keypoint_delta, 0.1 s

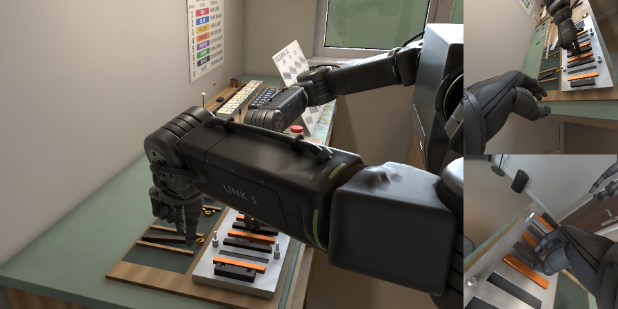R 50 466 706, 0 100 0, -30 0 -95, 17, tips 12 24 104, 20 54 105, 5 54 105, -9 36 47, -19 35 42. L -64 342 487, 0 100 0, 30 0 -95, 19, tips 13 -24 104, 20 -55 105, 6 -55 105, -8 -33 55, -18 -33 50. Base. Camera 514, 0 41 91, 100 0 0

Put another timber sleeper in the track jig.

R511473534502499504498499496t501499500i500503500m500503500r500499503l500499503 L500500500499500504501500495t500500500i500500499m500500500r500500500l500500500 B500500500
